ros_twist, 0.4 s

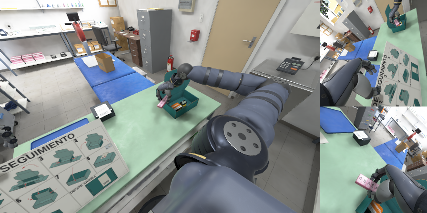R 405 -457 173, -5 0 -100, 99 14 -5, 25, tips 15 26 124, 24 66 125, 6 66 125, -10 42 57, -22 42 51. L 483 111 331, 0 0 -100, -50 86 0, 42, tips 15 -18 124, 24 -75 125, 7 -75 125, -10 -41 66, -21 -39 60. Base. Head -50 44. Camera 103 -64 602, 46 -55 -70, -77 -64 0

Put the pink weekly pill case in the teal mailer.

right_twist: {linear: {x: 0.001, y: 0.002, z: -0.001}, angular: {x: 0.00, y: 0.00, z: 0.00}}
right_gripper: {position: 0.010}
right_thumb: {thumb_x: 0.000, thumb_y: 0.000, thumb_z: 0.000}
right_index: {index_x: 0.000, index_y: 0.000, index_z: 0.000}
right_middle: {middle_x: 0.000, middle_y: 0.000, middle_z: 0.000}
right_ring: {ring_x: 0.000, ring_y: 0.000, ring_z: 0.000}
right_little: {little_x: 0.000, little_y: 0.000, little_z: 0.000}
left_twist: {linear: {x: 0.000, y: 0.000, z: 0.000}, angular: {x: 0.00, y: 0.00, z: 0.00}}
left_gripper: {position: 0.042}
left_thumb: {thumb_x: 0.000, thumb_y: 0.000, thumb_z: 0.000}
left_index: {index_x: 0.000, index_y: 0.000, index_z: 0.000}
left_middle: {middle_x: 0.000, middle_y: 0.000, middle_z: 0.000}
left_ring: {ring_x: 0.000, ring_y: 0.000, ring_z: 0.000}
left_little: {little_x: 0.000, little_y: 0.000, little_z: 0.000}
cmd_vel: {linear: {x: 0.000, y: 0.000}, angular: {z: -0.317}}
head: {pan: 0.00, tilt: 0.00}
